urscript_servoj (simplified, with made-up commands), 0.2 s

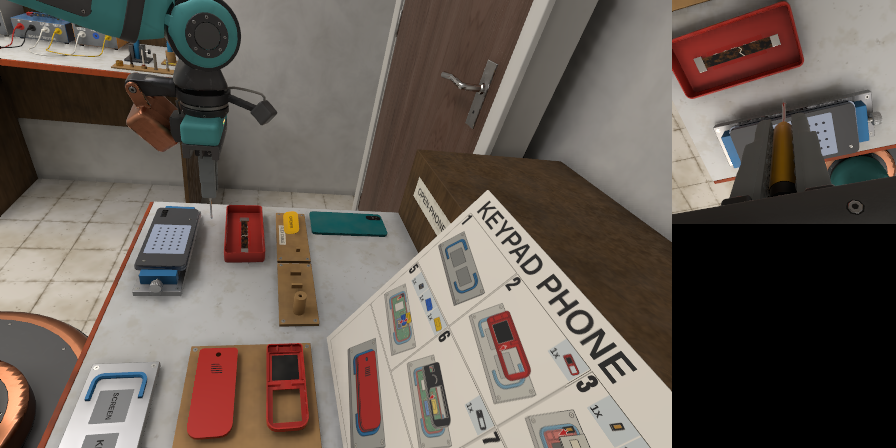R joints -27 -12 119 -1 73 -161, 473 207 133, 1 -1 -100, 14 -99 1, 14. Camera 628 -303 450, 8 82 -57, 99 1 15
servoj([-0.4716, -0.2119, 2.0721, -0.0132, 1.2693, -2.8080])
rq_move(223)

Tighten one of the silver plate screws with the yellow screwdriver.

servoj([-0.5824, -0.2401, 2.1220, 0.0012, 1.2624, -2.9021])
rq_move(254)
